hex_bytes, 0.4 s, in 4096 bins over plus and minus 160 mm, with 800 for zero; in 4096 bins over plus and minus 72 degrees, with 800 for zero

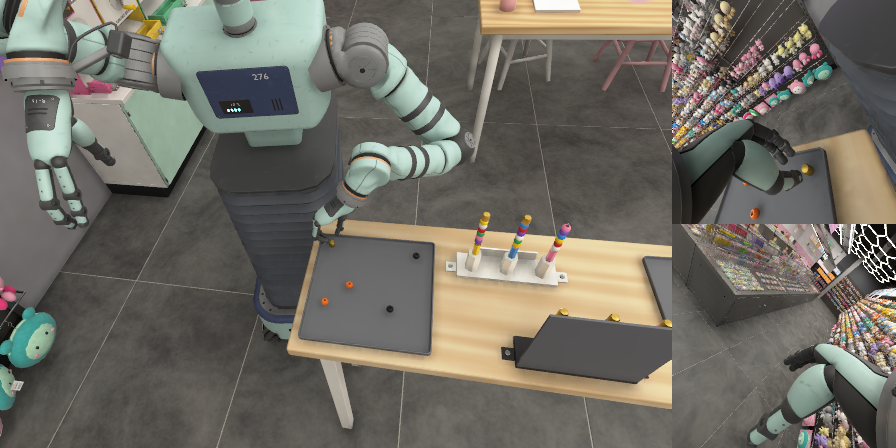R -323 342 348, 0 100 0, -3 0 -100, 81, tips 13 -10 103, 18 89 104, 3 90 105. L -78 741 560, 0 100 0, 91 0 41, 17, tips 13 -24 104, 20 -54 105, 5 -54 105. Base. Camera 1592, -7 78 62, 100 9 0

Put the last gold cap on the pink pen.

8008008008008008000008008008008008008008008008008108118C57F680B978C84800800800800800800800800800800800800
